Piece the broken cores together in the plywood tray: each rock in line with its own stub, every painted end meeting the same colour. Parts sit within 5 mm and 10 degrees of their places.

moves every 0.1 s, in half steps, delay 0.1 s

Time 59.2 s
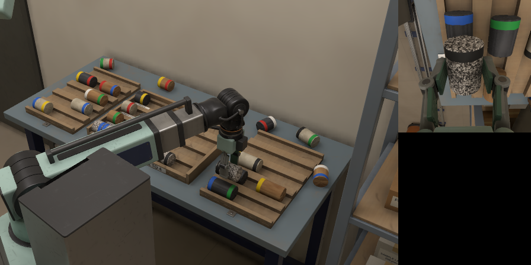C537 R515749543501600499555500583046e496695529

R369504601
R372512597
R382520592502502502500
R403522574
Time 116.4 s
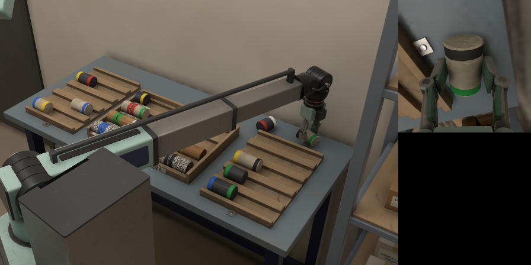C537 R598770607500600500580500560046e577713593

hold
hold
R500474500
R498446500
R490408501500506500500
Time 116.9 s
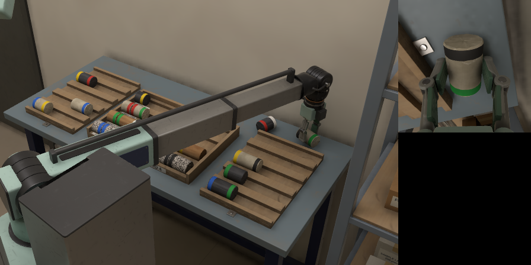C537 R598766607500600500580500560046e577710593

R474386504500514500500
R435398509500538500500
R391422517500564500500
R354456523500586500500
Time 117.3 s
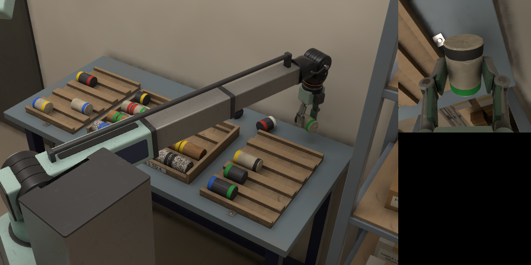C537 R589752609500600500589500546046e569696594

R334478526500598500500
R326492527500602500500
R322498529500606502500
R322498529500606502500
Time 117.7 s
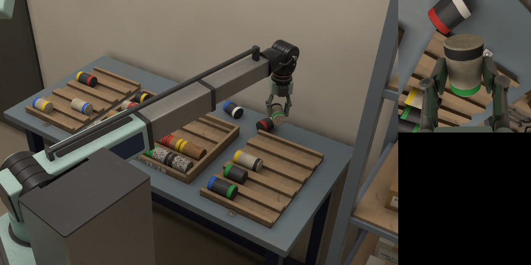C537 R562749613501600500600499491046e542694597

R322498529500606502500
R322498529500606500500
R322498527500608500500
R322498527500608502500
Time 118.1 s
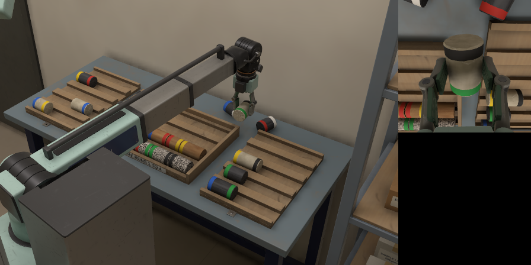C537 R532749618501600500577499437046e515694599

R322498527500608502500
R322498529500606502500
R322498529500606500500
R322498529500606500500
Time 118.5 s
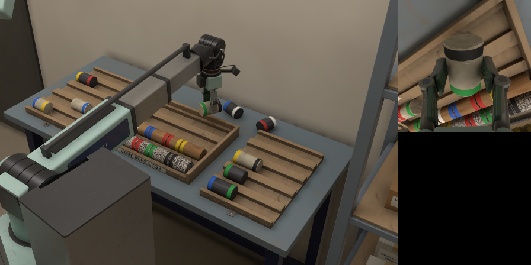C537 R503749623500600500528499404046e489694602

R322500527502606500500
R326510527502604502500
R336518525502600502500
R364524521500584502500
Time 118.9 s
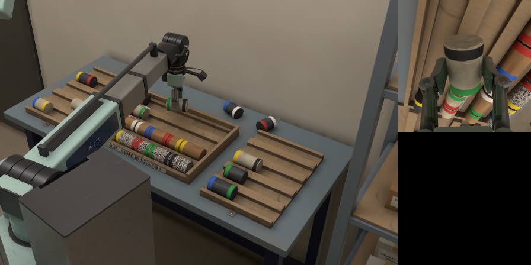C537 R475751627501600500470500405046e464696604

R397522517500564502500
R441514510500538500500
R472506504
R492500501
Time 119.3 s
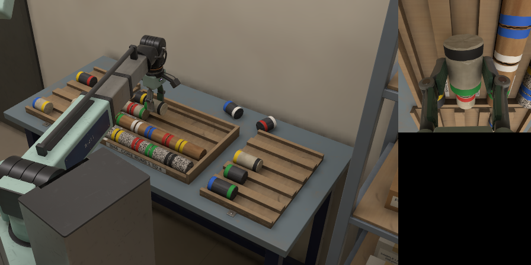C537 R461754629500600500444500417046e452698606

hold
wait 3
R498516502
R496534503
R495554505
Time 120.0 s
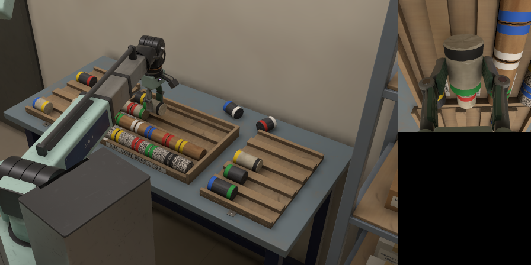C537 R461755629500600500444500417046e452700606

R494562503
R493556505
R492544503
R494524503
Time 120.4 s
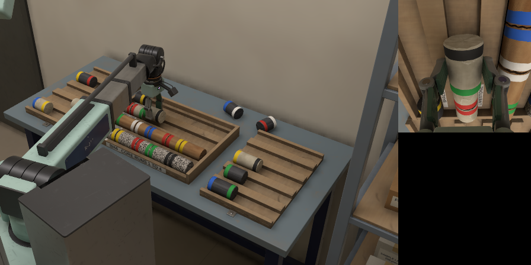C537 R460765630500600500444500417046e451708607

R498512500500500502513
R500504500
R500500500
R500500500500500500500
